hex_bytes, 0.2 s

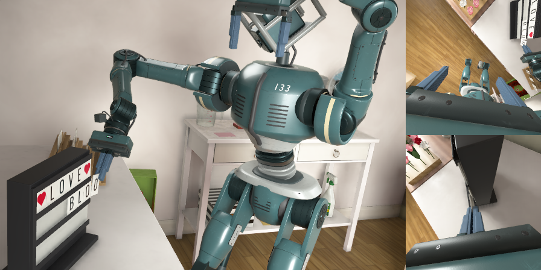R -228 478 1158, -15 75 -65, -97 0 23, 2. L 127 81 1025, 0 100 0, -79 0 61, 110. Base. Camera 637, 3 28 96, 99 -11 0

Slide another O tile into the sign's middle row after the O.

8317F9819800800800FFE800800800800800800000800800800
